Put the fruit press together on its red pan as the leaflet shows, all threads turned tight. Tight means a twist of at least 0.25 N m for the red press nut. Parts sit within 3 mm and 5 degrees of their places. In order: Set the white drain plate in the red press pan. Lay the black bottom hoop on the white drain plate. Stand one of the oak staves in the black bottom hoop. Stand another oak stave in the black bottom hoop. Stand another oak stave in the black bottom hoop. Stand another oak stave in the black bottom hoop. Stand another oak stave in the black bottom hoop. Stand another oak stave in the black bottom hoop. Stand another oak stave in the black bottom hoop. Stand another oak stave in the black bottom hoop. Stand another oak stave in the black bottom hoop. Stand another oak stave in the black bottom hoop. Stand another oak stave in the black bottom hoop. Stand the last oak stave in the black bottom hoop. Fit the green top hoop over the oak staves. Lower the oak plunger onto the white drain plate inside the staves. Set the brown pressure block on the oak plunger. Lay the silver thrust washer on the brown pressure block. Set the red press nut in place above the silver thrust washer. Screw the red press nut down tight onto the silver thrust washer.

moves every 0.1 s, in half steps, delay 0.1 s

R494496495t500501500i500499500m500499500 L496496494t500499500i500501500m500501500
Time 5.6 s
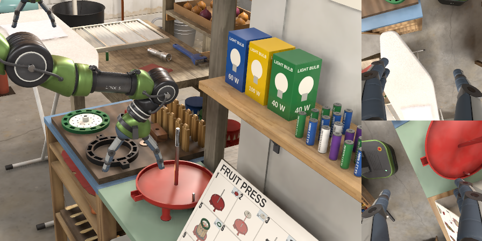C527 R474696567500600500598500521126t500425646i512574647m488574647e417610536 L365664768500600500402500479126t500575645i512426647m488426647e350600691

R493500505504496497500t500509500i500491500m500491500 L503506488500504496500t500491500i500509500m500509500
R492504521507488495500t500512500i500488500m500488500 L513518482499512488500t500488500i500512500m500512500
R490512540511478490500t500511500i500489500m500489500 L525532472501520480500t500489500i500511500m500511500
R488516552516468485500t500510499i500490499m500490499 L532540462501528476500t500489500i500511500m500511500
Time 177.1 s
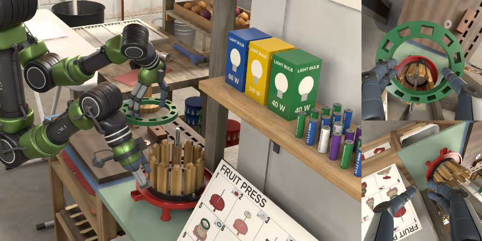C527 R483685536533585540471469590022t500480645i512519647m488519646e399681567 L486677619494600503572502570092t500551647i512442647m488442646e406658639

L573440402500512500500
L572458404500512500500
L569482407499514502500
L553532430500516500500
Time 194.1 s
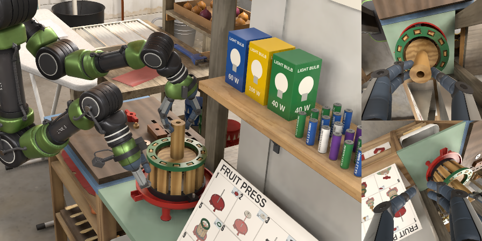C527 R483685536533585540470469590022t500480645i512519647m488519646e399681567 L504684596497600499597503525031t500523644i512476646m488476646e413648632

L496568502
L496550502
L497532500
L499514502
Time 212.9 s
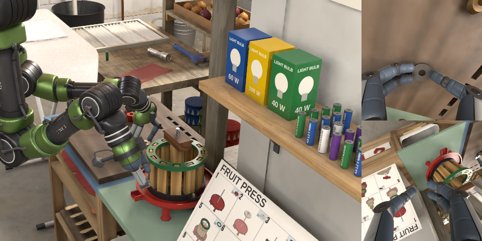C527 R483684536533585540470469590022t500480645i512519647m488519646e399681567 L476737668500600500568500574028t500523629i512478631m488478631e378677663

L497488500t500496499i500503499m500503499
L497480500
L499478502
L499474502t500497499
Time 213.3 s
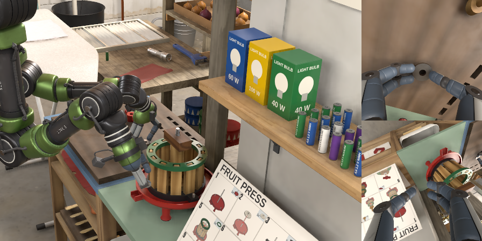C527 R483685536533585540470469590022t500480645i512519647m488519646e399681567 L476735668500600500568500574025t500521629i512479630m488479630e378677663

L499474502i500503499
L497476500
L497478500
hold
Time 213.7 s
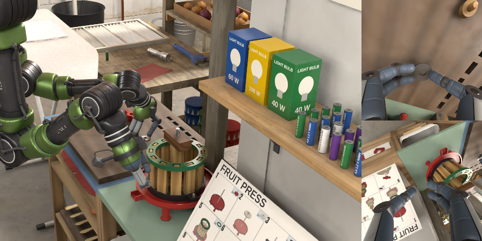C527 R483684536533585540470469590022t500480645i512519647m488519646e399681567 L476731668500600500568500574025t500521629i512479630m488479630e378677663

hold
L499496502
hold
hold
L498468499500506500500
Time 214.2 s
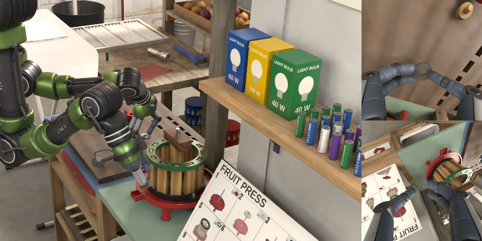C527 R483684536533585540470469590022t500480645i512519647m488519646e399681567 L476730668500600500568500574025t500521629i512479630m488479630e378677663

L499438494500510500500
L505404481501518498500
L509388464501520498500
L520388438501524498500
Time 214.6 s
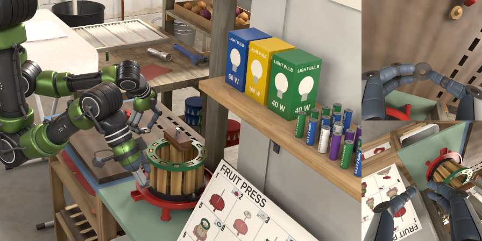C527 R483684536533585540470469590022t500480645i512519647m488519646e399681567 L477719666500600501572499569025t500521629i512480630m488479630e379676663

L528398419501524498500
L533412403501524498500
L537420396501522498500
L538424391500520497500
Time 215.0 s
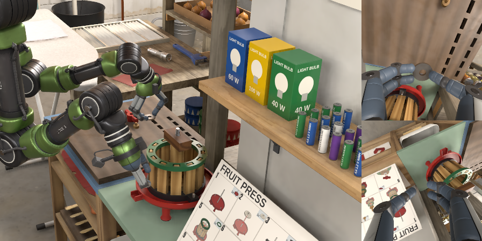C527 R483685536533585540471469590022t500480645i512519647m488519646e399681567 L482702652502600502581498558025t500521629i512480630m488479630e388673657

L538426391500522497500
L536426390500522497500
L536426390501522498500
L536426390501522498500
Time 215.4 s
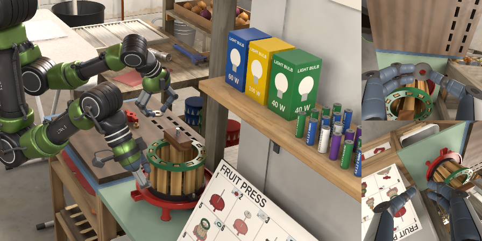C527 R483685536533585540470469590022t500480645i512519647m488519646e399681567 L489690633503600502588496547025t500521629i512480630m488479630e397666649

L538426391501522498500
L539426390500522497500
L539428390500522497500
L539434387501522496500
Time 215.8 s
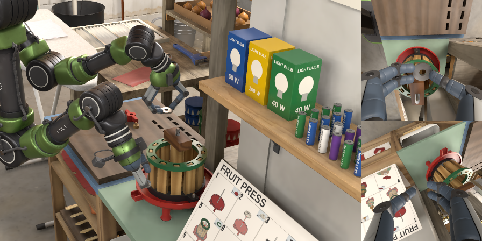C527 R483685536533585540471469590022t500480645i512519647m488519646e399681567 L496677614504600503593495535025t500521629i512480630m488479630e407657639

L536450390501522496500
L526496418501524496500
L514540452500522497500
L504558483501518498500
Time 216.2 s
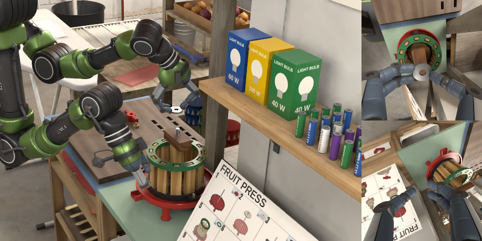C527 R483685536533585540471469590022t500480645i512519647m488519646e399681567 L502672597506600503597493522025t500521629i512480630m488479630e411649631

L498548496
L497528500498504499500
L497516500
hold
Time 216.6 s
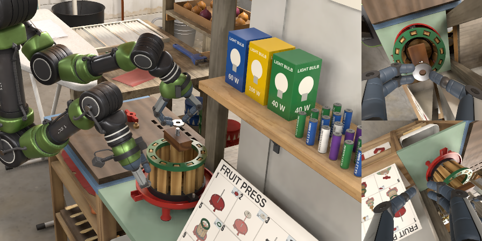C527 R483684536533585540470469590022t500480645i512519647m488519646e399681567 L503680596507600503598493516025t500521629i512480630m488479630e410651632

L497500500
hold
hold
hold
hold
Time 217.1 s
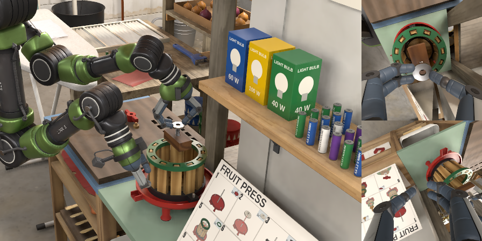C527 R483685536533585540470469590022t500480645i512519647m488519646e399681567 L503680596507600502598493516025t500521629i512480630m488479630e410651632

L496498502
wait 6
L497504503501500498500t500496498m500502500
L497510503503500500500
L497516503
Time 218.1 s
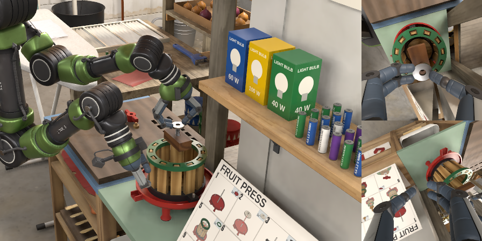C527 R483685536533585540470469590022t500480645i512519647m488519646e399681567 L503681596507600503598493516025t500521629i512479631m488479631e409652632

L497518500
L497512500
hold
hold
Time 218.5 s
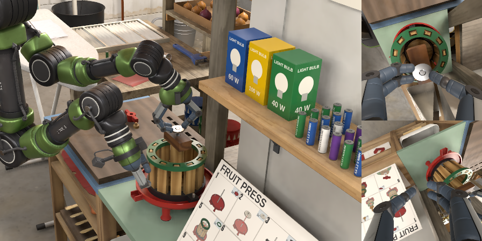C527 R483685536533585540470469590022t500480645i512519647m488519646e399681567 L503684596507600504598493516025t500521629i512479631m488479631e409652632

hold
L497506500
L497514500
L496518502
L497514503
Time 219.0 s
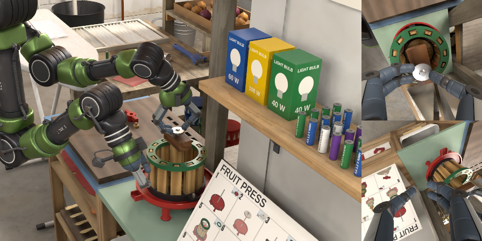C527 R483685536533585540470469590022t500480645i512519647m488519646e399681567 L503686596507600504598493516025t500521629i512479631m488479631e409653633

L497508503
L499504502
L497502500
hold
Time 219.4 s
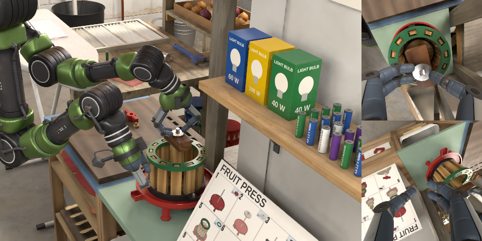C527 R483685536533585540470469590022t500480645i512519647m488519646e399681567 L503687596507600504598493516025t500521629i512479631m488479631e409653633

hold
Lt500497499i500502500
L497492500t500499500i500501500m500501500
L497470500t500501500i500499500m500499500
L497446500t500503500i500498500m500498500
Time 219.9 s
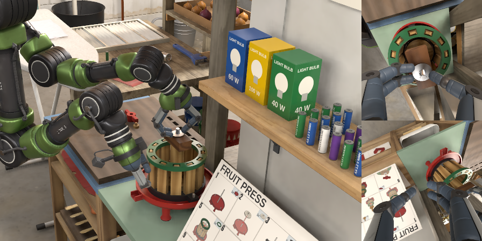C527 R483685536533585540470469590022t500480645i512519647m488519646e399681567 L503687596507600504598493516025t500521629i512479631m488479631e409653633

L497428500t500504500i500496500m500496500
L496428502t500508500i500491500m500491500
L496444502
L496466502t500505501
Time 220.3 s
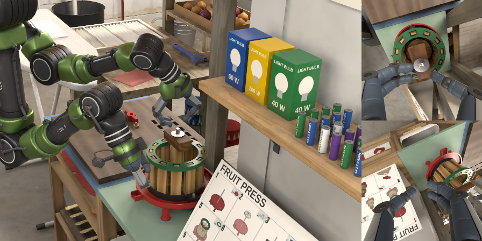C527 R483685536533585540470469590022t500480645i512519647m488519646e399681567 L503676596507600503598492516037t500527629i512473631m488473631e411650631

hold
L499496502
Lt500501500
hold
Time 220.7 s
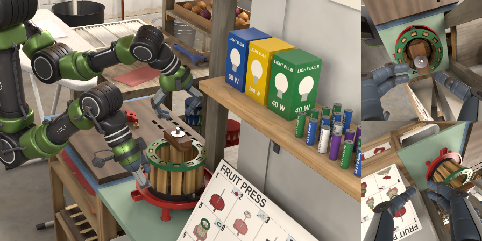C527 R483685536533585540470469590022t500480645i512519647m488519646e399681567 L503673596507600504598493516044t500530630i512470631m488470631e411649631

hold
hold
Lt500506505i500495505m500495505
Lt500520514i500482514m500482514
Lt500534516i500467516m500467516
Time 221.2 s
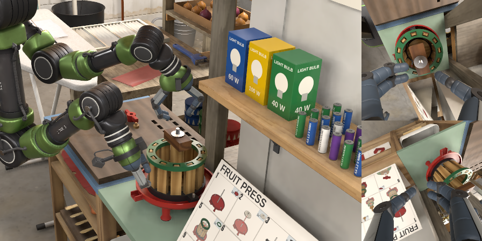C527 R483685536533585540470469590022t500480645i512519647m488519646e399681567 L503673596507600504598493516059t500538636i512463637m488463637e411649631

Lt500533510i500464509m500464509
Lt500521503i500476502
Lt500512499i500488499m500488499
hold
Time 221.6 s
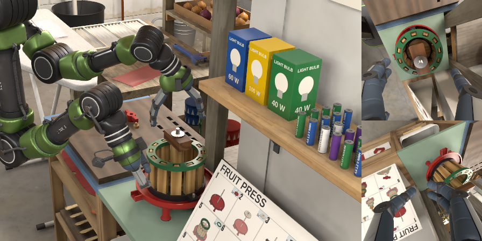C527 R483685536533585540470469590022t500480645i512519647m488519646e399681567 L503673596507600504598493516126t500572646i512427647m488427646e411649631

Li500499500
L495500506t500496500i500505500m500505500
L486508527498496499500t500488500i500512500m500513500
L478518555497492500500t500488500i500512500m500512500
L466530586497488500500t500489500i500511500m500512500
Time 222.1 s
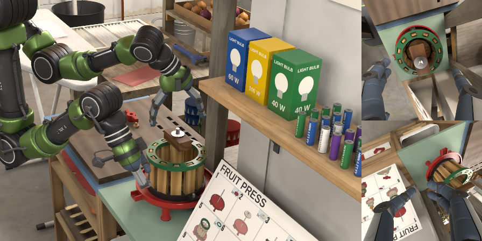C527 R483685536533585540470469590022t500480645i512519647m488519646e399681567 L502674598507600503598492517115t500567646i512435647m488435647e410652633

L461538607496486499500t500489500i500511500m500512500
L455544621496486499500t500489500i500511500m500512500
L454544625494484501500t500489500i500511500m500512500
L452544624494484501500t500489500i500511500m500512500
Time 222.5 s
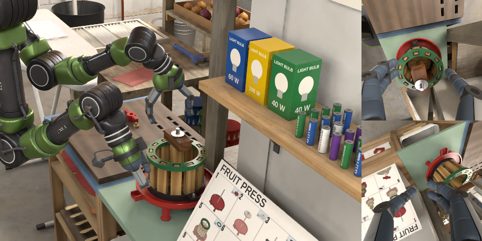C527 R483684536533585540470469590022t500480645i512519647m488519646e399681567 L496681616507600501596493525088t500553646i512448647m488449647e401663644

L453544622494484501500t500489500i500512500m500512500
L453546622494484501500t500489500i500512500m500512500
L453544622497484500500t500497500i500502500m500502500
L453546622497484500500t500486498i500510499m500511499
